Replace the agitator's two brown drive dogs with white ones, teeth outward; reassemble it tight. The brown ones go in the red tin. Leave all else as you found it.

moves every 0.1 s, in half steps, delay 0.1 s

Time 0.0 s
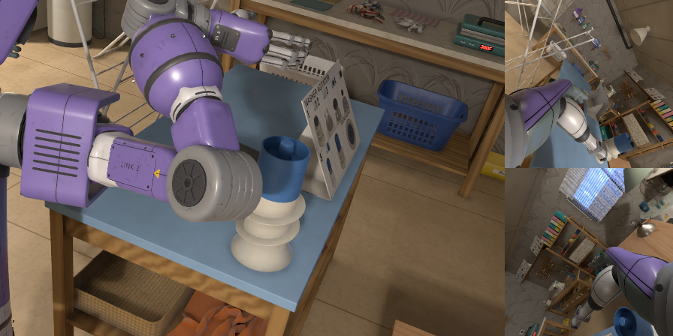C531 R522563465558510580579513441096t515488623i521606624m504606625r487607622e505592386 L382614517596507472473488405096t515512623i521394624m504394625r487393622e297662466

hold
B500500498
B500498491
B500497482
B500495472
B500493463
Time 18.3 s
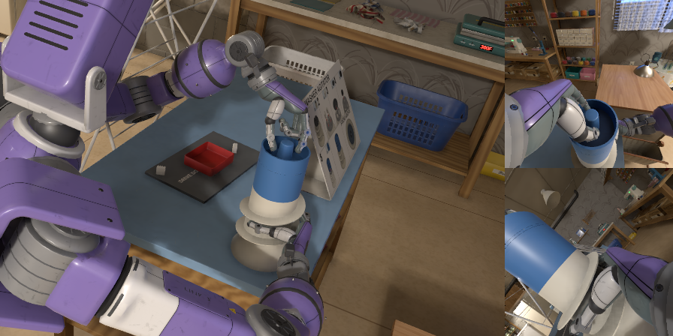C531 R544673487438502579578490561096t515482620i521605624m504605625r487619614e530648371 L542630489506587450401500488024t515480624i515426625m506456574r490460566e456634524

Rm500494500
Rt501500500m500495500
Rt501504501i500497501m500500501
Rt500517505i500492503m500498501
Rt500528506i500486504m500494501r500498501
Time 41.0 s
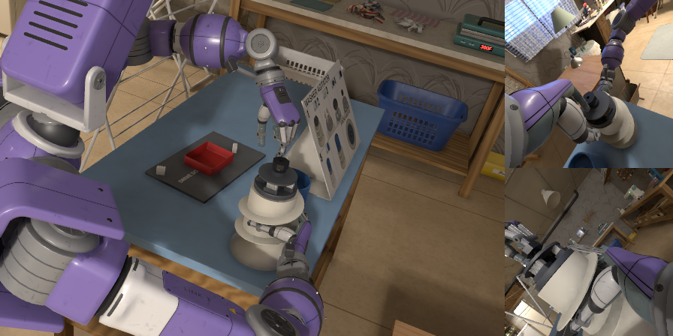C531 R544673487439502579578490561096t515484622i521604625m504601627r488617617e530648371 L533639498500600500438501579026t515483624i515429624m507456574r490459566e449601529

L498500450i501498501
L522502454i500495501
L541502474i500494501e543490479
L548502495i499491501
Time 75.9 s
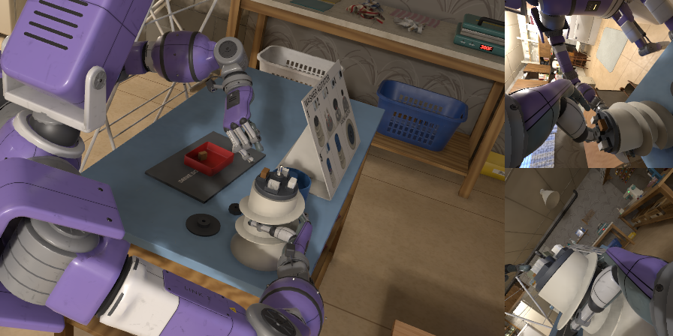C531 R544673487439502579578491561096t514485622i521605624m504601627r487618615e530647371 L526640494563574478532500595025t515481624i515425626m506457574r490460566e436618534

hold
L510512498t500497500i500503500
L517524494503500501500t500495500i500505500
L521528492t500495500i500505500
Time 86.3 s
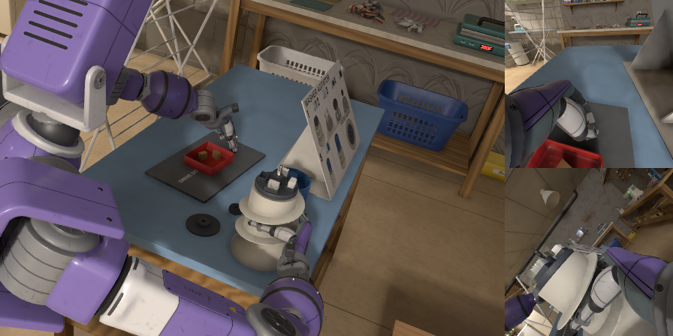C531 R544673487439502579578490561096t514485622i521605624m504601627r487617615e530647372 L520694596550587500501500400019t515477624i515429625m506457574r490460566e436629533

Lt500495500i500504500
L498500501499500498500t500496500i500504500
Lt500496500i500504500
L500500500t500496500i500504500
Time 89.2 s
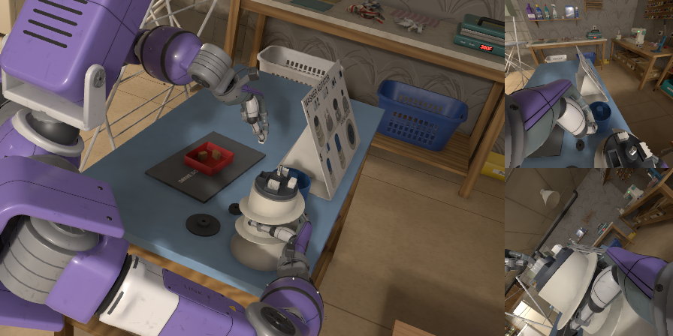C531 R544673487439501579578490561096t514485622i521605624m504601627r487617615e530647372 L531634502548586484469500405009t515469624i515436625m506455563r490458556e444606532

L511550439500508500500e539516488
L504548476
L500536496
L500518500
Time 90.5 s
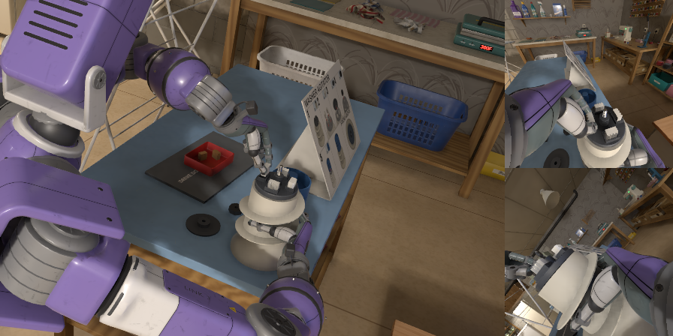C531 R544673487439502579578490561096t514485622i521605624m504601627r487617616e530647372 L533646492547586481463500407009t515469624i515436625m506455563r490458556e449611531

L500512500
L500512500
L500512500
hold
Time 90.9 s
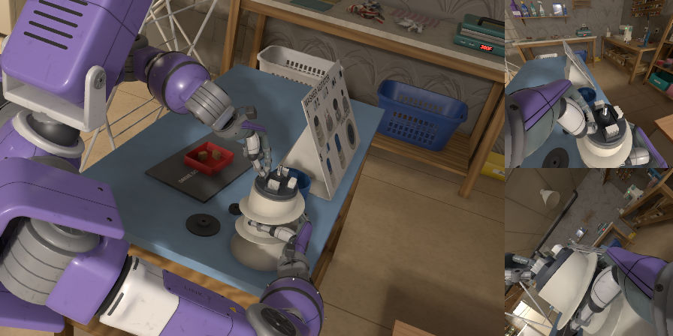C531 R544673487439502579578490561096t514485622i521605624m504601627r487617616e530647372 L533648492547586481463500407009t515469624i515436625m506455563r490458556e449612531

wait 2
Lt500495499i501505499
Lt500501500i500501500
Li500499500
Lt500502500i500498500
Lt500502500i500498500
L498498501t500503500i500497500
L489482505t500509500i500491500m500501504r500501503
L477464513500502500500t500513500i500488500m500501507r500502506
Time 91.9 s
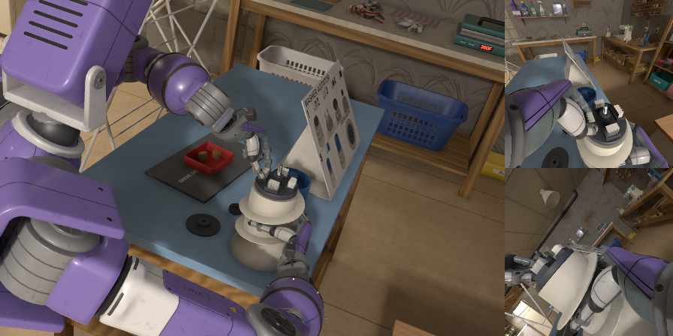C531 R544673487439502579578490561096t514485622i521605624m504601627r487617616e530647372 L533649491547586481463500407014t515473624i515433625m506455563r490458556e449612531

L461458530497516499500m500502507r500502506
L449468546494534501500m500500506r500501506
L448502558491546500500i500498500m500500504
L451536559488554499500m500499503r500500503
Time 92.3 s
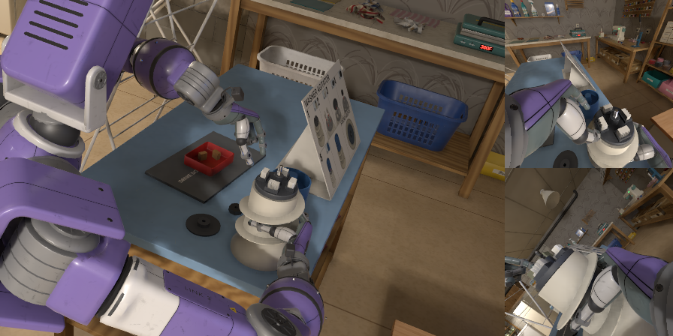C531 R544673487439502579578490561096t514485622i521605624m504601627r487617616e530647372 L525641498543586472449497414031t515485624i515421625m506457572r490460564e427612536

L459566553488558497500
L466580545488558497500
L472588538487556495500m500500501
L474592534488552494500
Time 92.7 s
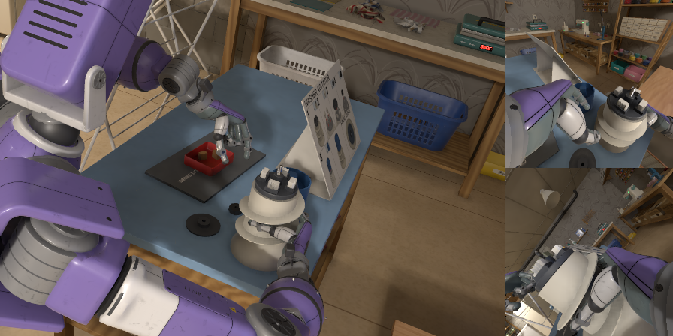C531 R544673487439502579578490561096t514485622i521605624m504601627r487617616e530647372 L516655507528582450419492442033t515486624i515421625m506456574r490460566e408616535

L476594529489550492500
L477596526490548494500
L479594521489548492500
L479590512489550490500
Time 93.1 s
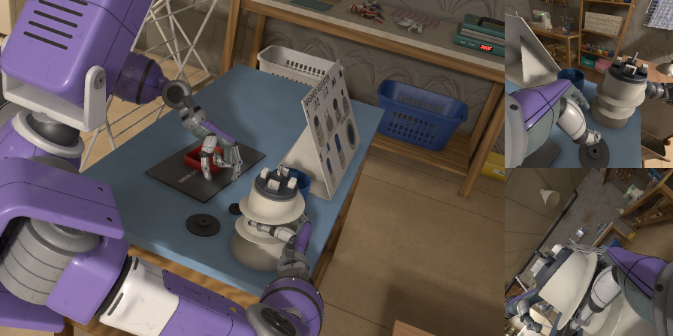C531 R544673487439502579578490561096t514485622i521605624m504601627r487617616e530647372 L511671512513577438405492470032t515486624i515421625m506456574r490460566e408619534

L480584505488548488500
L488562497490536489500
L493538494492524493500
L496516497
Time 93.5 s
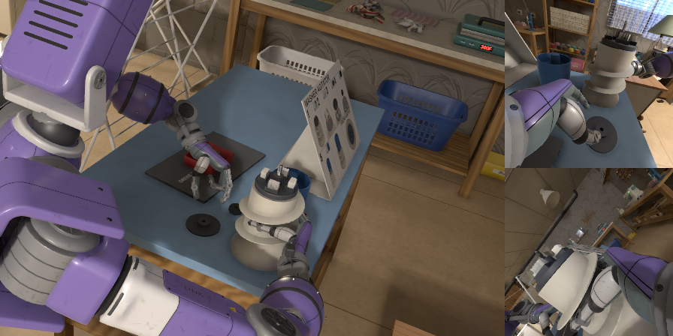C531 R544673487439502579578490561096t514485622i521605624m504601627r487617616e530647371 L506689513497571430400499503032t515486624i515421625m506456574r490460566e417629534

L497504499499504498500
hold
L500500500
L500506496t500495500i500504500
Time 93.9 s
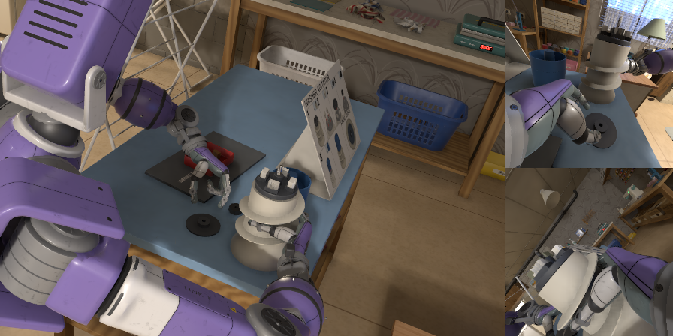C531 R544673487439502579578490561096t514485622i521605624m504601627r487617616e530647372 L506690512496570429400500506032t515486624i515421625m506456574r490460566e417630534

L498518481501500502500i500505500
L497526470t500495500
L498526472t500496500i500504500
L497524475t500497500i500504500
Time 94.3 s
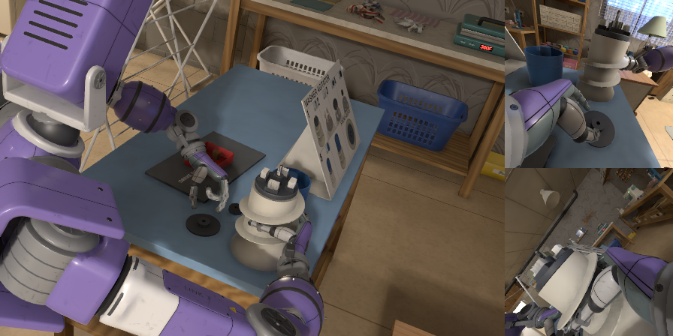C531 R544673487439502579578490561096t514485622i521605624m504601627r487617616e530647372 L506693508495571429400500506025t515481624i515425625m506456574r490460566e418631534

L499522479t500497500i500504500
L499518483t500497500i500504500
L499510489t500497500i500504500
Lt500496500i500504500
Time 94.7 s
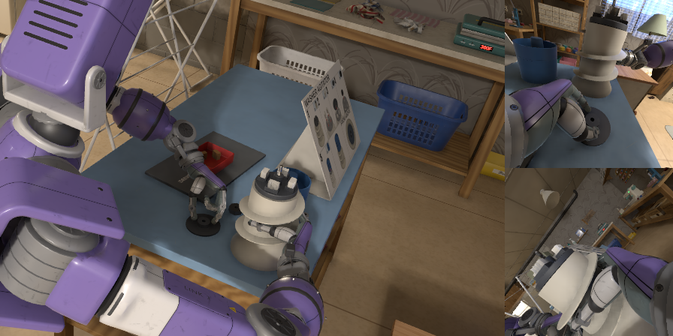C531 R544673487439502579578490561096t514485622i521605624m504601627r487617616e530647372 L505697504495571429400499506019t515478624i515430625m506456574r490460566e418633533

L500500500502500499500i500504500
Lt500496500i500504500
Lt500498499i500503499
Lt500493498i501507498m500500497r500500498
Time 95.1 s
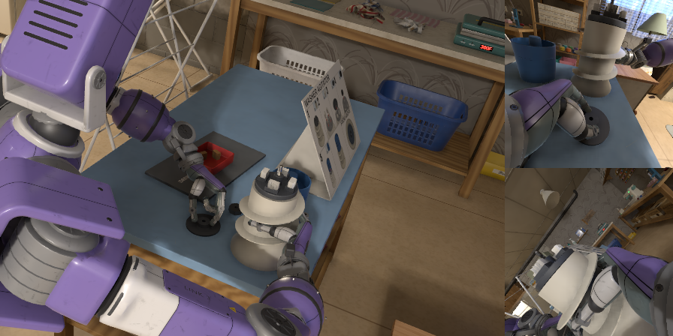C531 R544673487439502579578490561096t514485622i521605624m504601627r487617616e530647372 L505697504495571430400500506016t516476624i515432626m506456574r490460566e418633533

Lt500488497i501511497r500500497
Lt500492499i501507499m500500497
L500490500t500495499i501504499m500500497r500500497
L500466500t500496499m500500497r500500497
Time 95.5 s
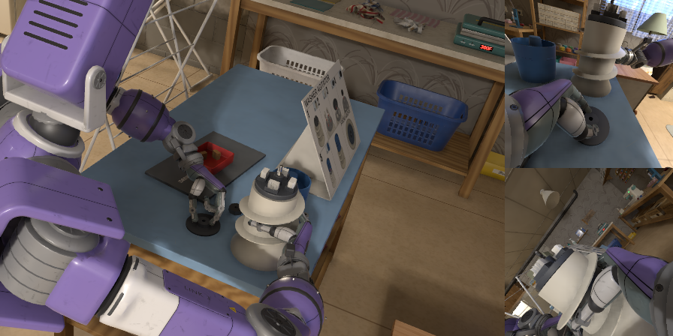C531 R544673487439502579578490561096t514485622i521605624m504601627r487617616e530647372 L505698504495571430400500506015t515475624i515433625m507456571r490460563e417633534

L500436500500498500500m500500497e486468507
L499408498500494500500t500494499i500506499m500500497r500499497e470452507
L499390494500490500500m500500497
L499378489498486501500
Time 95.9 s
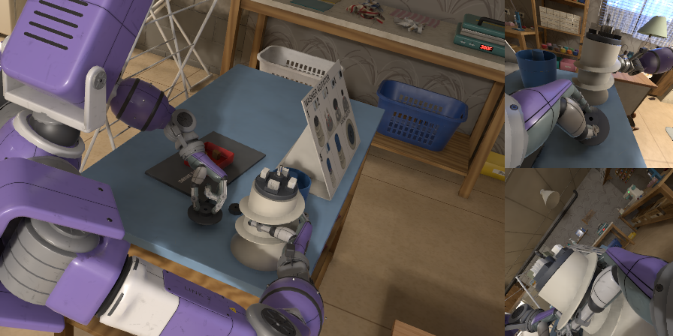C531 R544673487439501579578490561096t514485622i521605624m504601627r487617616e530648371 L505686504497571430400500504016t515475624i516433625m507456568r490460560e414627534

L501376488498484501500t501492498i501508498m500499498r500499498
L505374487500484500500t501491498i501509498m500499498
L512378483500486500500t501489498i502510498m500499498r500499498
Ri499490503m500489500r502492503 L524382480497484499500t501488497i502512497m500500498
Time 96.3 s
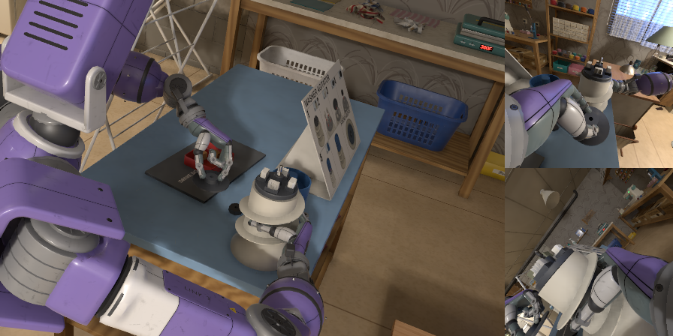C531 R544673487439502579578490561096t514485622i521605624m504601627r487617616e530648371 L506657501505572430400500492015t516475624i515433625m507455565r490458557e405617534

L541390478497482499500t501487497i502513496r500499499
L562400473498482501500e551482509
L582414468500480500500t501486497i502514496
L596436465500478500500
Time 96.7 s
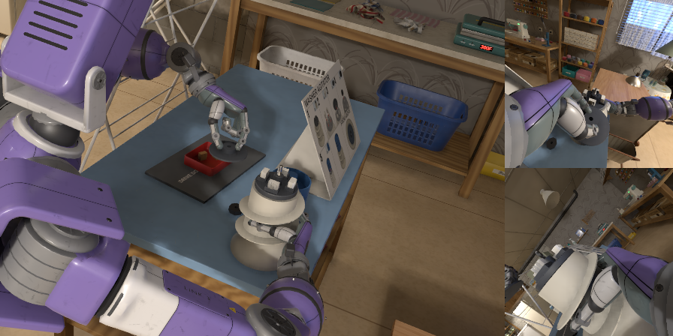C531 R544673487439502579578490561096t514485622i520605624m504601627r488617616e530647372 L516635497514571431402500480015t516474624i516434625m507455563r490457556e415614536

L604464466500476500500t501487497i501511497
L601498470500476500500t501486497i501513497
L582526477500478500500
L545542487500486500500
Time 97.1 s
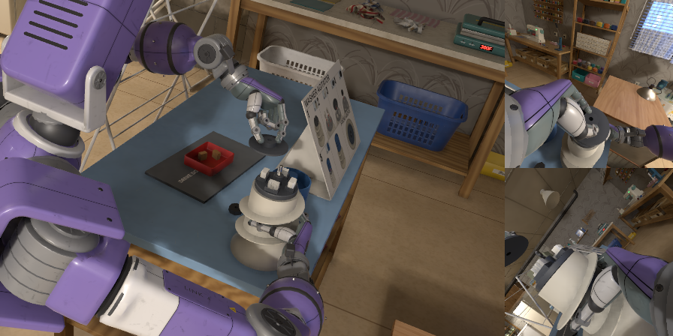C531 R544673487439502579578490561096t514485622i520605624m504601627r488617616e530647372 L537629490524571434406499465015t516474624i515434625m507455563r490457556e433612535

L514540496i502514496
L500530500t501488497i502512497
L498516501t500492498i501508498r500500499
Lt500494499i501506499r500501500
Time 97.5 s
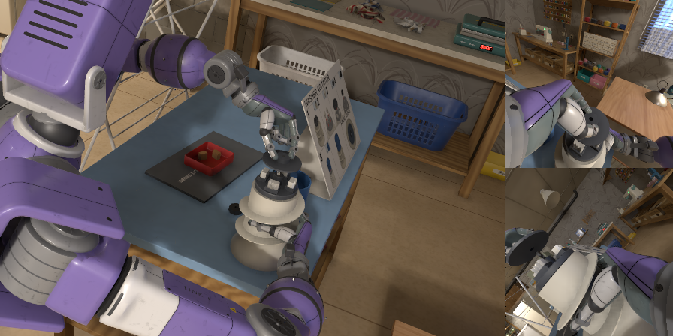C531 R544673487439502579578490561096t514485622i520605625m504601627r488617616e530647372 L541636489527571435408499461015t516474624i515434625m507455563r490457556e434614535

Lm500500501r500500501
Ri500491503r500492503
Lm500500502r500500501
hold
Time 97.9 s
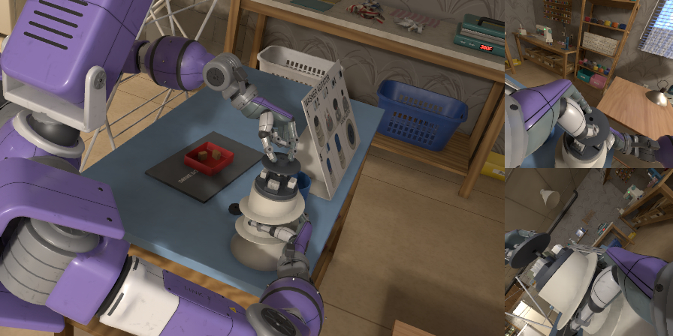C531 R544673487439502579578490561096t514485622i521605624m504601627r487617616e530647372 L541637490527571435408499461015t515475625i515433626m507455564r490457557e434614535

L503500501499498498500
L503504501
L502508499
L500510500
L500510500
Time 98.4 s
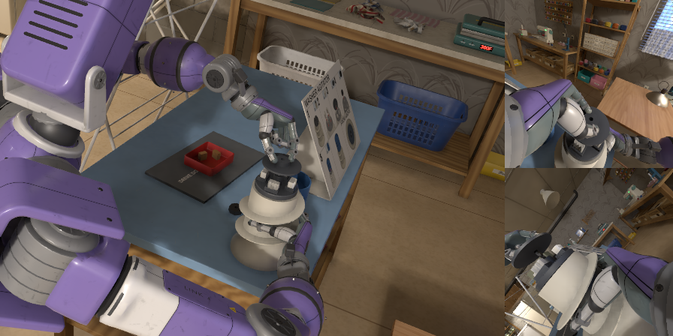C531 R544673487439502579578490561096t514485622i521605624m504601627r487617616e530647372 L541638490528571435408500460015t515475625i515433626m507455565r490457557e434615535

L500512500
L500512500
L500510500e500496500
L500510500
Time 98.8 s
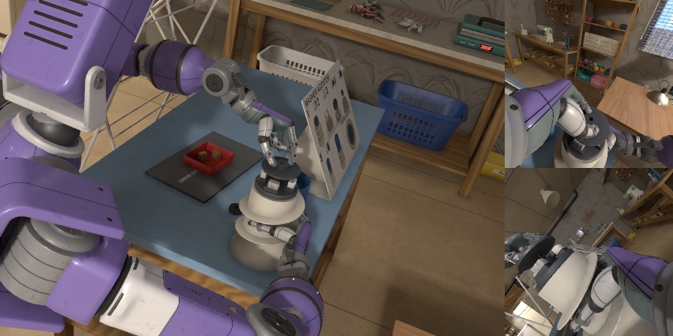C531 R544673487439502579578490561096t514485622i521605624m504601627r487617616e530647372 L541640489528571435408500460015t515475625i515433626m507455565r490457557e434615535

L500510500
L501512502
L501510502
L500512500
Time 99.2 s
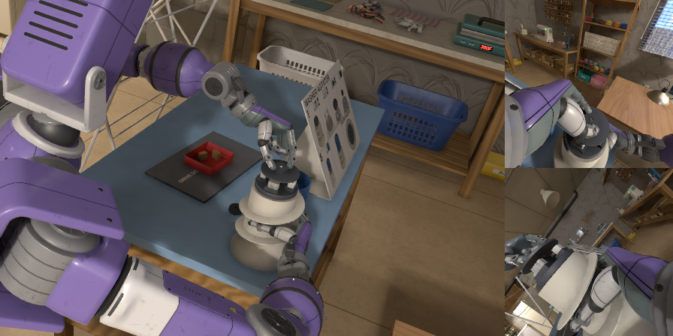C531 R544673487439502579578490561096t514485622i521605624m504601627r487617616e530647371 L541642490528571435408500460016t515475625i515434626m507455565r490457557e434616535

L500510500
hold
hold
Lt500494499i501505499r500500501
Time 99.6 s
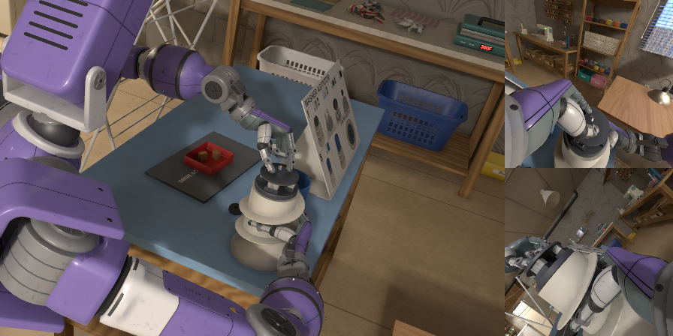C531 R544673487439502579578490561096t514485622i521605624m504601627r487617616e530647371 L541644490528571435408500460016t515475625i515434626m507455565r490457557e434616535

L500500500500502500500t500498499i500502499
Lt500501500i500499500r500500499
L500500500500500500500t500501500i500499500r500500499
Lt500502500i500498500
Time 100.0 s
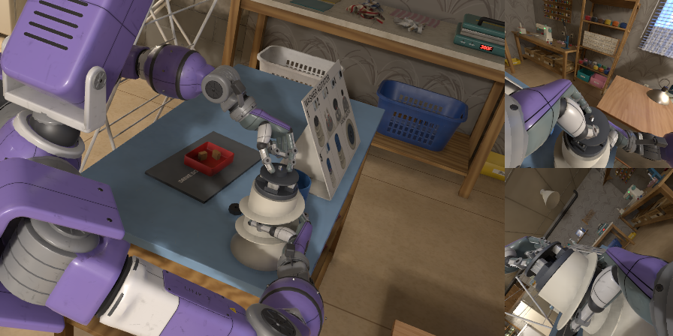C531 R544673487439502579578490561096t514485622i521605624m504601627r487617616e530647371 L541644490528571435408500461018t515476625i515432626m507455565r490457557e434616535

L499498503t500502500i500498500
L493484514t500504500i500495500r500500501
L485468534503500501500t500509500i500490500m500501504r500501504
L474458557513500505500t500510500i500489500m500500506r500501505
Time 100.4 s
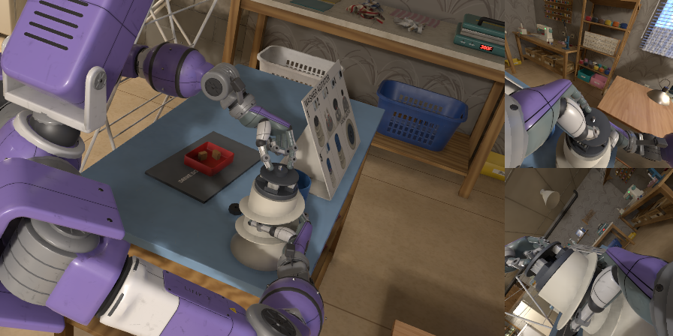C531 R544673487439502579578490561096t514485622i521605624m504601627r487617616e530648371 L540642492528571435408500460022t515479625i515429626m507455565r490457557e433616535

L466466572527500509500t500507500m500500506r500501505
L462508578537502513500m500500505r500501505
L463558571543502515500r500501504
L465596557543502515500m499501502e477506502
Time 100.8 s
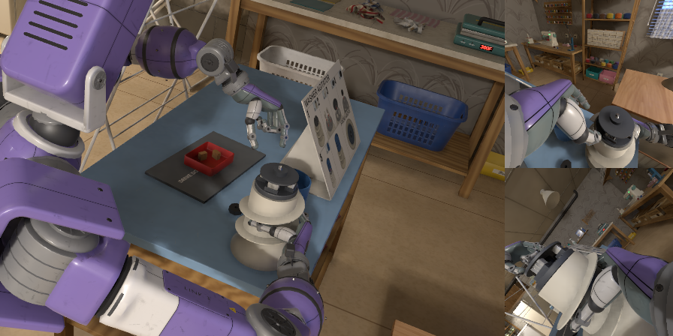C531 R544673487439502579578490561096t514485622i521605624m504601627r487617616e530648372 L532642508521586454408501461035t515488625i515419626m507456573r490459565e426613536

L469610541540504514500e483510501
L474614530537504513500e496516500
L477618526536504516500
L483616526536504514500
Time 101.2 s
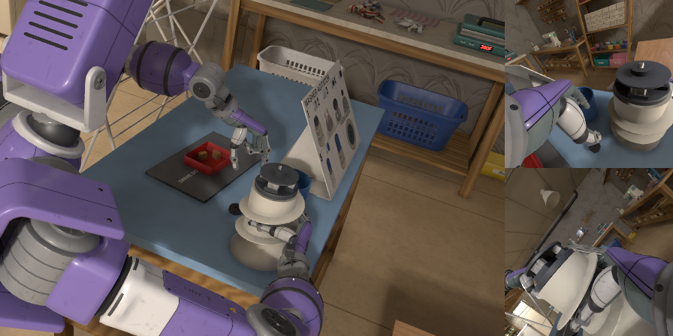C531 R544673487439502579578490561096t514485622i521605624m504601627r487617616e530647372 L526666517510597479407502464035t515488625i515419626m506457574r490460566e424616536

L491612522534504515500
L499588516528504511500
L505558511520502508500
L504530505
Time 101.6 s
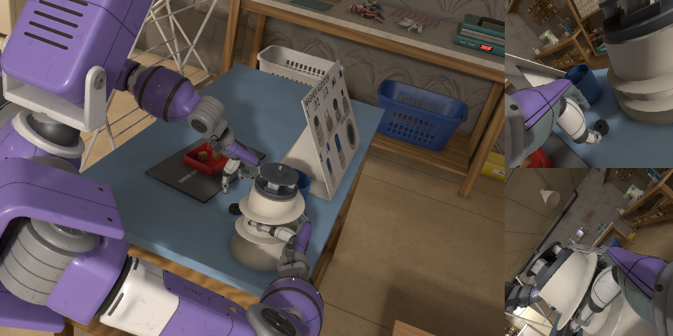C531 R544673487439502579578490561096t514485622i521605624m504601627r487617616e530647372 L525685521501600498406500467035t515488625i515419626m506457574r490460566e430622535

L501510502504500503500
hold
L500500500
L500504500t500497500i500503500
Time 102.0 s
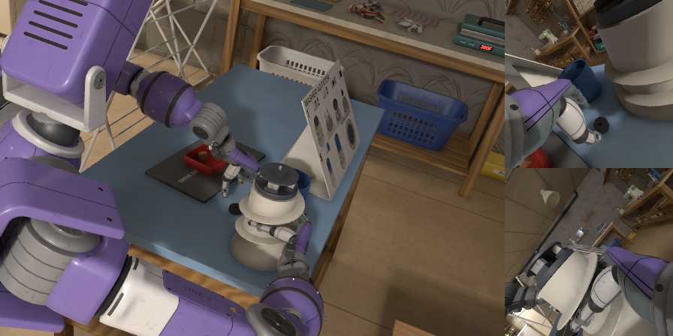C531 R544673487439502579578490561096t514485622i521605624m504601627r487617616e530647372 L525686522500600500406500467035t515488625i515419626m506457574r490460566e431622535

L499520498t500495500i500505500
L499536498e508506498
L499540498t500496500i500505500
L500534500t500496500i500505500
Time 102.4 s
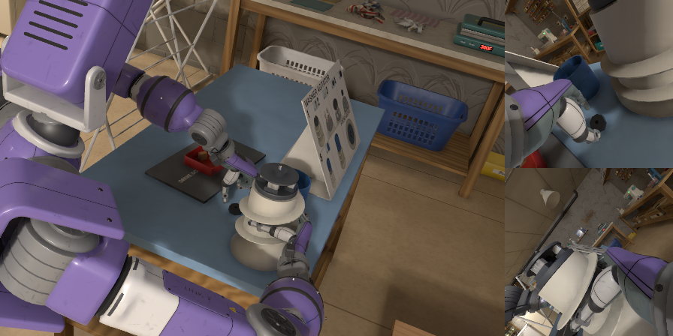C531 R544673487439502579578490561096t514485622i521605624m504601627r487617616e530648371 L525692521499600500406499467028t515483625i515424626m506457574r490460566e432623535

L500532500t500496500i500505500
L500528500t500495500i500506500
Rt497529505m501489500r501493503 L500516500t500495500i500506500
Lt500495500i500506500
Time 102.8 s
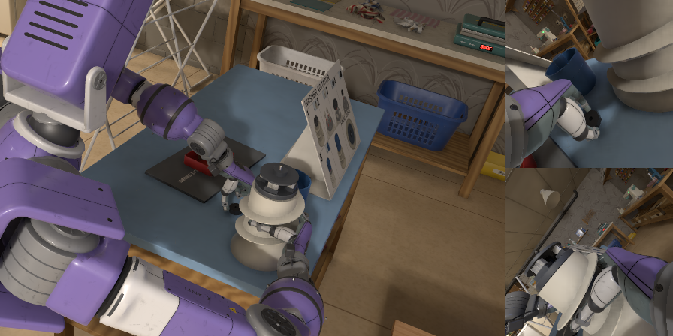C531 R544673487439502579578490561096t514485622i521605624m504601627r487617616e530648371 L525697521500600500406500467020t515478625i515430626m506457574r490460566e433626534

Lt500499499i500502499
Lt500492498i501509498m500500499r500500499
Lt501484496i502516495m501500497r500500497
Lt501479495i502520494
Lm500500497r500500497
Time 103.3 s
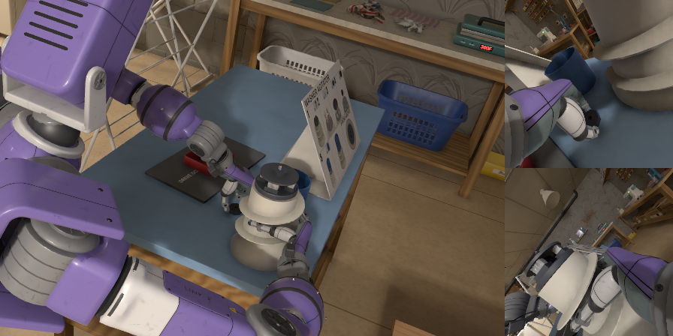C531 R544673487439502579578490561096t514485622i521605624m504601627r487617616e530647371 L525698521500600500406500467018t515477624i516432625m506457572r490460564e432626534

Lm500500497r500500497
L500494500t502480495m500500497
L500470500m500500497r500500497
L502440499501498497500
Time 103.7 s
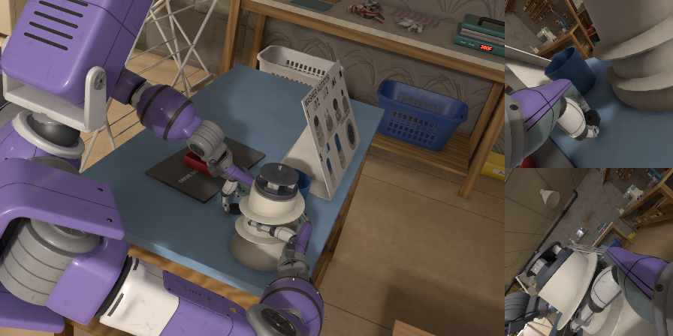C531 R544673487439502579578490561096t514485622i521605624m504601627r487617616e530648371 L524697521500600500406499467017t515477624i515432625m507457568r490459560e432625534

L502408495501484497500m500500497r500499497
L502384490500470500500e504460503
L504368485499462503500e520454499
L508364480499458503500m500499498r500499499e536452496
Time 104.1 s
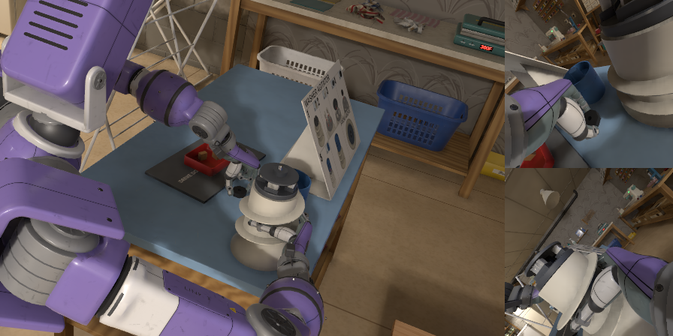C531 R544673487439502579578490561096t514485622i521605624m504601627r487617616e530647372 L525677520501600500411501454017t515477624i515432625m507457565r490459557e432618535

L509368473500456500500e548452490
Re499504498 L511372468501458502500e561448484
L520372459501458502500e578440474
L526382448501456502500e590442461
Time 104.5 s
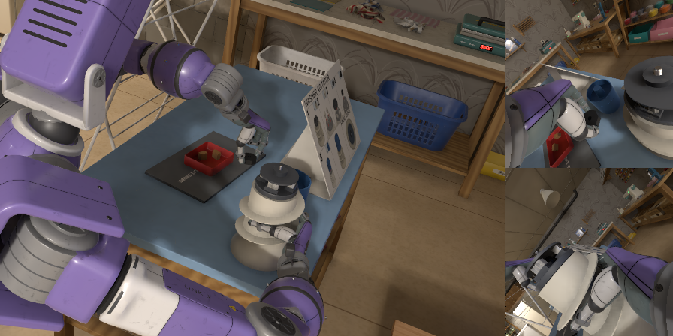C531 R544673487439501579578491561096t514485622i521605624m504601627r487617616e530648371 L527650515500600500429500430018t515477624i515432625m507456563r490458557e444607532

Re500498500 L536390427500452500500e604430444
L545412412498450501500e607410422
L551456403501448502500e607410403
L551492407501450502500e593428398
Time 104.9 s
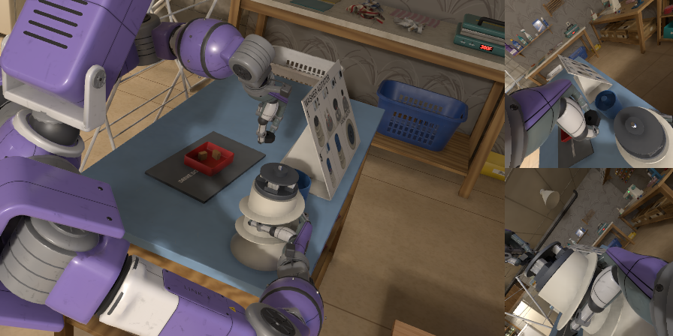C531 R544673487438501579578491561096t514485622i521605624m504601627r488617616e530648372 L535630500500600499456499410018t515477624i515432625m507456563r490458556e465591518

L536528436501466502500e562460426
L516540473500484500500e526482466
L503534496e506494490
L500520500e498492496
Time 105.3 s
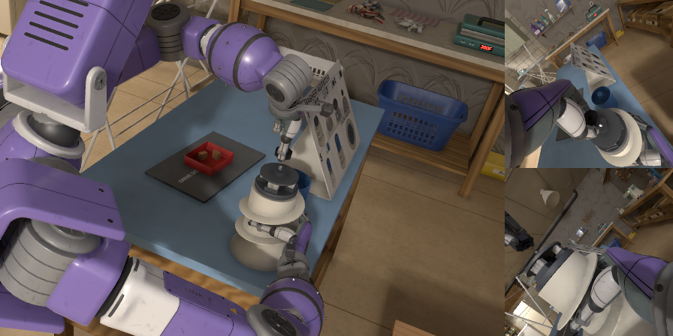C531 R544673487439502579578491561096t514485622i521605624m504601627r487617616e530647371 L541635489499600500477500403018t515477624i515432625m507456563r490458556e474585508

hold
hold
hold
hold
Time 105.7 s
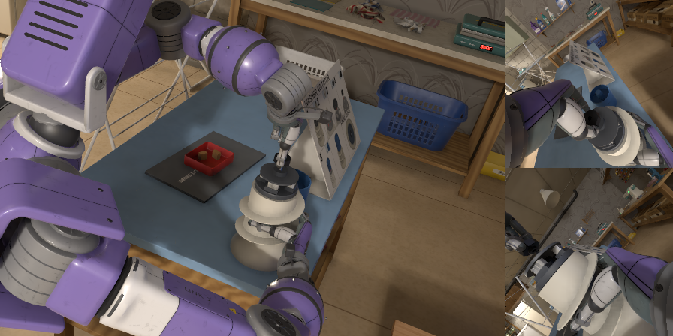C531 R544673487439502579578491561096t514485622i521605624m504601627r487617616e530648371 L541637489500600500476500403018t515477624i515432625m507456563r490458556e473585508

hold
L500502500499500498500
L500504500
Rt499529505i500490503r500493503 L501508502
L501510502
L500512500t501480494m500499499r500499499
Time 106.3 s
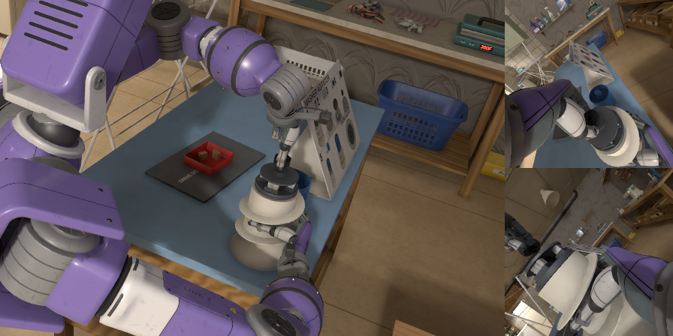C531 R544673487439502579578491561096t514485622i521605625m504601627r487617616e530648371 L541638489500600499476499403018t515477624i515432625m507456563r490458556e473586508

L499510498
hold
hold
L500500500500516500500t501477494i504523493
